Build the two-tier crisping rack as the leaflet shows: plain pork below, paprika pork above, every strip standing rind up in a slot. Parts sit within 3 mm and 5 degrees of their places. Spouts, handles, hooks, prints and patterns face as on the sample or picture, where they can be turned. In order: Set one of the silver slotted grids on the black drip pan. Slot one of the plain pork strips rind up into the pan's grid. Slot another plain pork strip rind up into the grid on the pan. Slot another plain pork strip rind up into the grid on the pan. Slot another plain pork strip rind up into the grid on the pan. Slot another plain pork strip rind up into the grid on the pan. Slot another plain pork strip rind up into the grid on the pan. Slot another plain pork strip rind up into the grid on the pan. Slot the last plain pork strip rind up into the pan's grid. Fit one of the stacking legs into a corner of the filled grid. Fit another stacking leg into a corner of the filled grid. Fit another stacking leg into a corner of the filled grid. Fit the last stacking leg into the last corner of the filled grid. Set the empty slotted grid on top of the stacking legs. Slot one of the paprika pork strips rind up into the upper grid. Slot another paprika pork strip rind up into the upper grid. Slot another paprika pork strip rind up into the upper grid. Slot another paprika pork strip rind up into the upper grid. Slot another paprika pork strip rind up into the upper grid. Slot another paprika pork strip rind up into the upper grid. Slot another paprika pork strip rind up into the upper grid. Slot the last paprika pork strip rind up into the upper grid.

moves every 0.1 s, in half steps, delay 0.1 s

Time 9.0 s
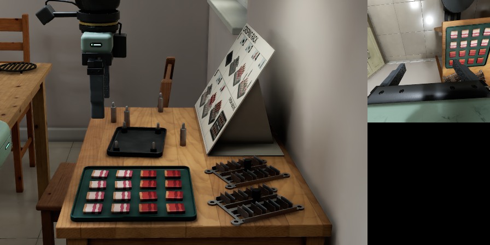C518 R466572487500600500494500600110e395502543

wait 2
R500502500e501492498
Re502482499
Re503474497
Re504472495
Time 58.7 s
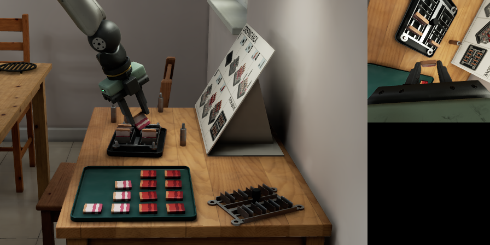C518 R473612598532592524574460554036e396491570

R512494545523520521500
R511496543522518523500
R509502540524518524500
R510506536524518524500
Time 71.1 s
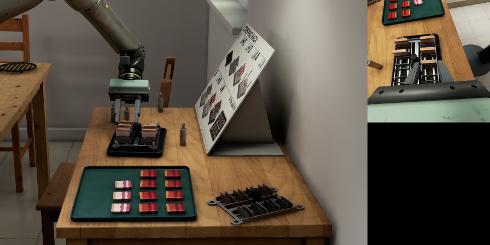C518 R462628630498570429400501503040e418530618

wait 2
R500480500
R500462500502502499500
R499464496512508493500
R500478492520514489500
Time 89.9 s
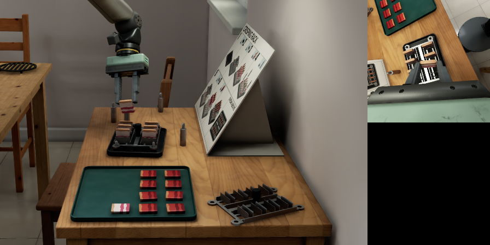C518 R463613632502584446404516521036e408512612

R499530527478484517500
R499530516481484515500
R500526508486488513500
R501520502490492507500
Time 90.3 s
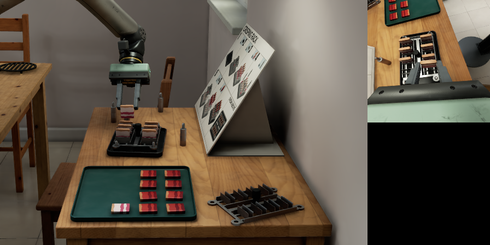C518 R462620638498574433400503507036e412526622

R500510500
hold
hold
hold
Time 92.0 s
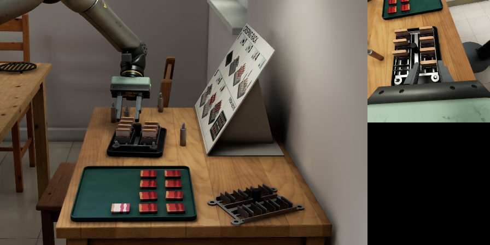C518 R462627638497571429400500504040e414533626

R499464496511508491500
R501480488520512483500
R503486474523516479500
R502490463525518480500
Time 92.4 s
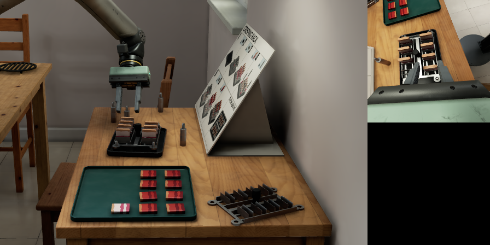C518 R462621637500577437401509511040e412524621

R502492449525520478500
R503492438525520478500
R504496430525520480500
R504500420523522479500
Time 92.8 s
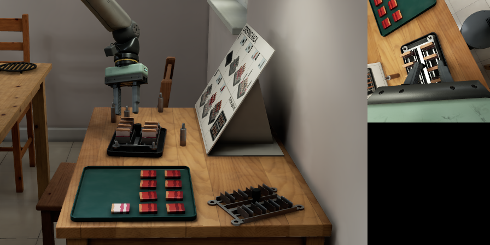C518 R463619626505587450406520526040e408510609

R505502412523522479500
R505502406522522481500
R506504400520524481500e481464436
R507506398520524481500
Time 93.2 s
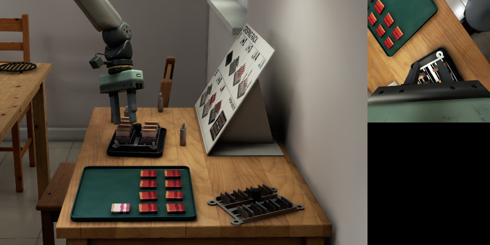C518 R464619604513593466417529548040e403499596

R505508395520524481500
R505508395518524480500
R505510397516524480500
R505510395516524480500
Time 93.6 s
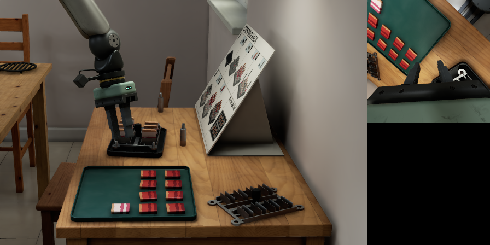C518 R465621584520595476431532565040e399494584

R505512395518524480500
R505514395519524478500
R505514397519522478500
R506514402519522478500
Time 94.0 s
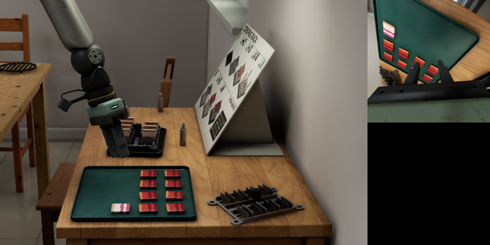C518 R466624558533593485452531582040e398493574

R507514404521522477500
R506514414522520475500
R504514420522518475500
R504516430521518477500
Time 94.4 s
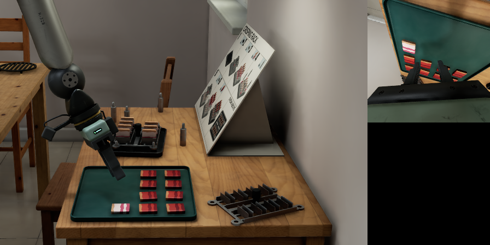C518 R467627537548587493471523593040e400496559

R503514440524518476500
R503512453524516476500e499526437
R502512465523514478500e502526449
R502510480520512481500e501524454
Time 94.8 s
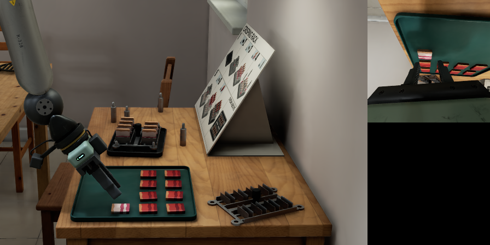C518 R468631525563578500487510599040e399501543

R501508490515508486500e499518466
R500506494511506491500e502514480
R501502498
hold
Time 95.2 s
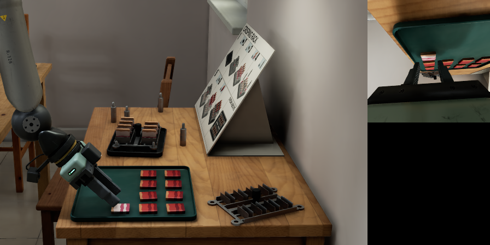C518 R468632523570571504494500600040e400505536

R499500502501500498500
hold
R500500500
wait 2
R500510500
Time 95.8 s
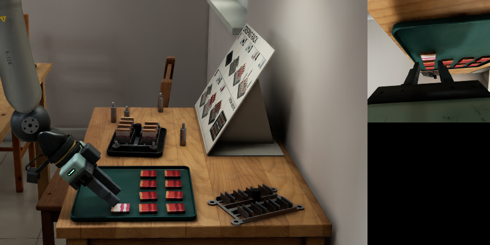C518 R468632523571570505494500600040e400505536

R500520500
R500522500
R500516500
R500512500
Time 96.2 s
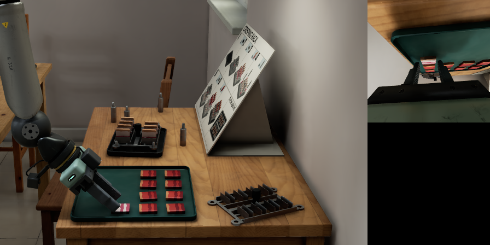C518 R468635523571571505494500600040e402508535

R500508500
hold
hold
R501500498500500500497
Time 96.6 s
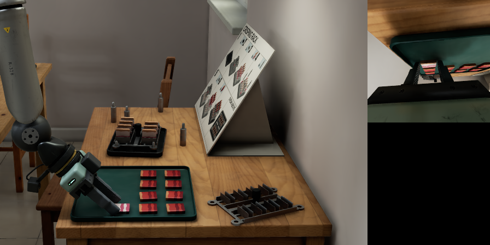C518 R468637523571570505494500600040e403509534

R501500498500500500496
R500500500
R499500502500500500497
hold
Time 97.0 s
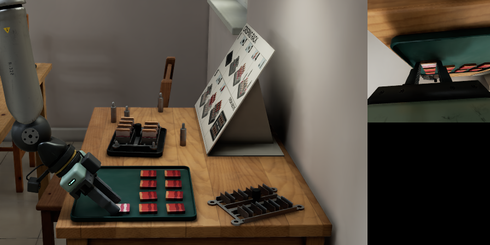C518 R468637523571570505494500600036e403509534

hold
R501500498500500500496
R501500498500500500509
R500500500
hold
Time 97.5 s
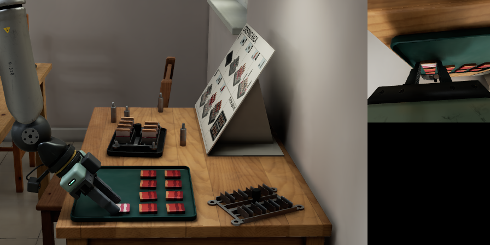C518 R468637523571570505494500600036e403509534

hold
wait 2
R500490500497498503500
R501482502491496508500
R501478511483492514500
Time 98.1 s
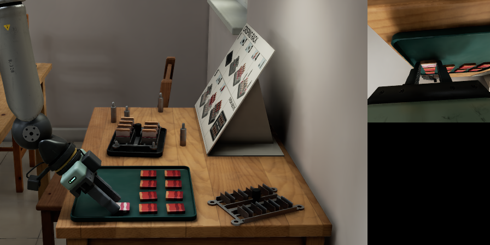C518 R468636523570572504493502600036e402509535

R501476519478488519500
R503474532477488522500
R504474543476486524500
R505472556474484524500
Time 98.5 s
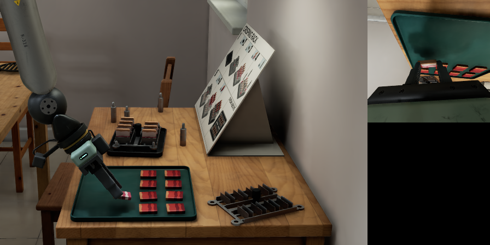C518 R468630528558581497482516597036e401501546

R506470564475484522500
R507470575477482522500
R509470584478480525500
R509472590479480523500
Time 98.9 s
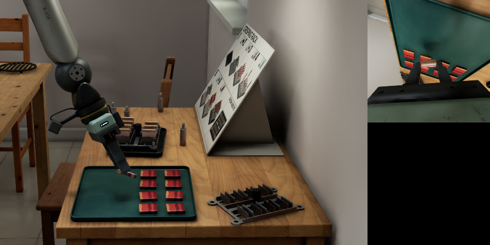C518 R470624544544589488465528589036e399495562

R509472596479480521500
R509474598479480521500
R509476598481478522500
R510478601481478522500
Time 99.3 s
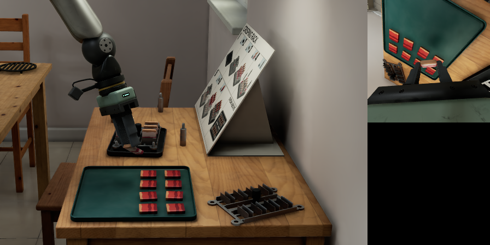C518 R472617565531593480447534577036e397492574

R510480601482478520500
R510482601482478518500
R510484601482478520500
R510488601482478520500
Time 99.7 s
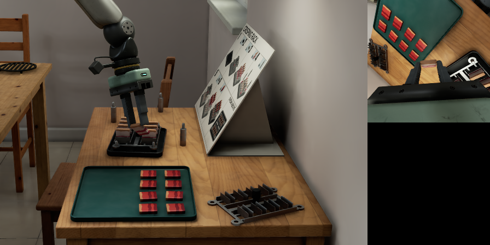C518 R474613585522594472431535564036e400494583

R510490601480476519500
R509494598480476519500
R510498595479478521500
R509502590479478521500e538558555
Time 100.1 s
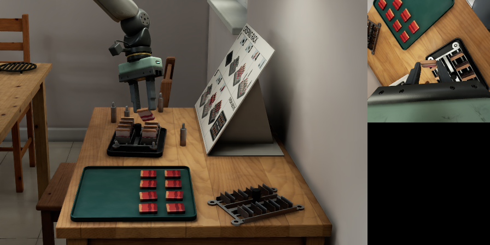C518 R477611610512591460415530542036e406502595

R508506586479478521500
R507512575477480521500
R508516567477480521500
R507522556477480522500
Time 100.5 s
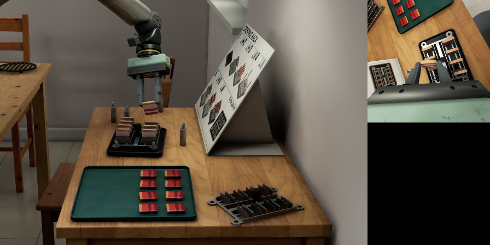C518 R479613628505584446405520523036e414516608

R504528545479482523500
R503532532479484521500
R503532520482486518500
R502526509486490513500
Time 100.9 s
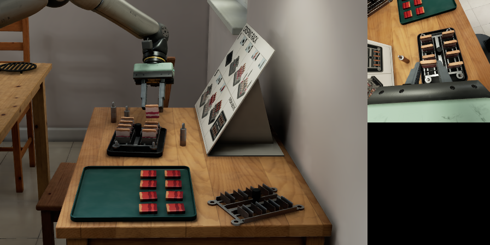C518 R480619637499575434400506508036e418535621

R501518502491492510500
R499510502
R500504500
R500500500500500500500
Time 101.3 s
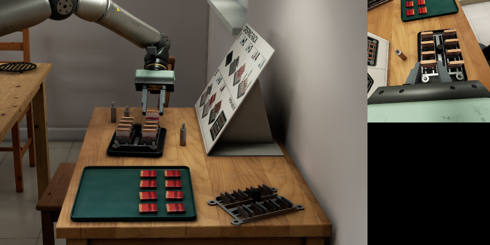C518 R480622638498571430400500503036e419543625

hold
hold
R501504498
R501510498
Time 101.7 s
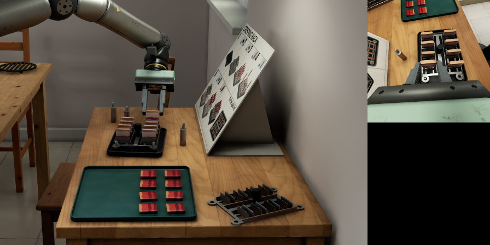C518 R480622638498571430400500503036e419544625

R500516500
R500518500
R500518500
R500516500500500500510
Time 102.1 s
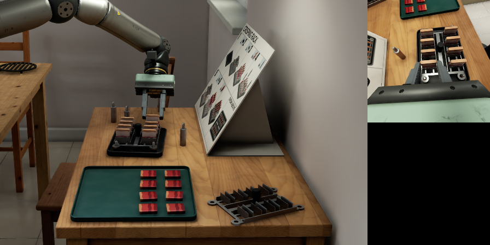C518 R480626638498571429400500503036e420545625

R500508500500500500504
R500502500500500500497
hold
hold
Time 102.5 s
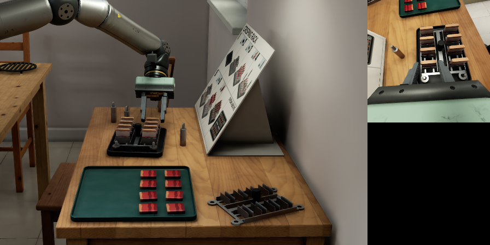C518 R480627638498571429400500503043e420547625

R500500500500500500497
hold
hold
R500480500
